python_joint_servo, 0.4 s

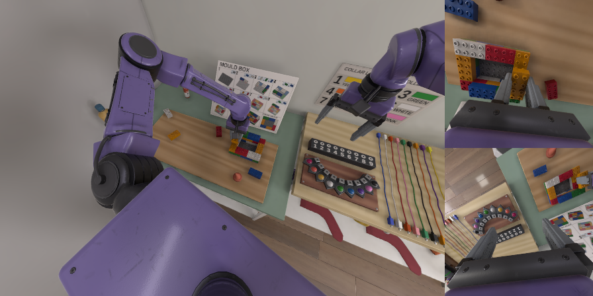R joints 135 10 49 77 114 93 -163, 538 -56 355, 0 0 -100, 0 100 0, 94. L joints 117 45 38 106 -61 -64 81, 479 248 99, 0 0 -100, -26 96 0, 31. Torso joints 762. Base. Head 38 59. Camera 103 42 704, 40 31 -86, 61 -79 0
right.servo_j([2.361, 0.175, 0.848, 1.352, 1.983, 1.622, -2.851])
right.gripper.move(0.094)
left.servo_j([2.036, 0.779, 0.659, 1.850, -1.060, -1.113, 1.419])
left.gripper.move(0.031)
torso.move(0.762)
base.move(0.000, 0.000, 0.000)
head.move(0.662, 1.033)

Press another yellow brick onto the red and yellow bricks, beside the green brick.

left.servo_j([1.991, 0.757, 0.652, 1.820, -1.089, -1.067, 1.408])
left.gripper.move(0.001)
